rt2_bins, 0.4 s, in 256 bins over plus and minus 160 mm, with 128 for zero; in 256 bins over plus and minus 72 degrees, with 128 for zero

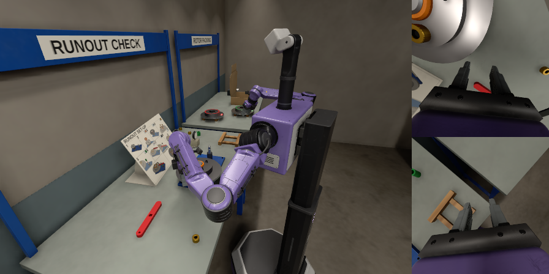R 453 -421 1035, 45 -19 -87, -37 -93 1, 40. L 352 377 960, 1 -1 -100, -81 58 -2, 46. Base. Camera -217 904 1551, 57 -70 -43, -79 -61 -4

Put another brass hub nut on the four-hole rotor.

0 128 128 128 128 128 128 145 95 182 105 128 128 158 131 128 128 128
